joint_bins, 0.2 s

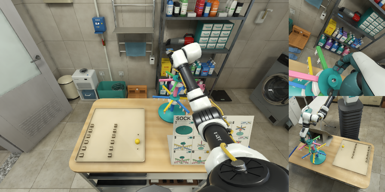R joints 40 40 79 16 -88 32, 536 -569 356, 4 3 -100, 71 -70 1, 43, tips 15 18 124, 24 76 126, 6 76 125, -10 41 64, -21 39 58. Torso joints 440. Base. Head -30 42. Camera 65 -48 790, 64 -37 -67, -50 -87 0

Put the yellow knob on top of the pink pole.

143 127 127 125 116 122 113 128 128 128 128 128 128 128 128 128 128 128 128 128 128 129 128 128 128 128 128 128
